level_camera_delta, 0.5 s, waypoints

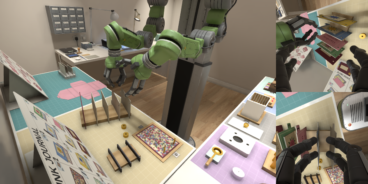R -102 360 721, 0 100 0, 91 0 41, 18, tips 18 -17 147, 18 17 147, -18 17 147, -18 -17 147. L -37 275 591, -55 69 47, 33 69 -64, 121, tips 18 69 146, 18 -68 147, -18 -68 147, -18 68 147. Base. Camera 518, 2 49 87, 100 -5 0

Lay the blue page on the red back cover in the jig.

R489515491500503500501i500500500m500500500r500500500 L500500500500500500501t500501500i500500500m500500500r500500500 B500500500
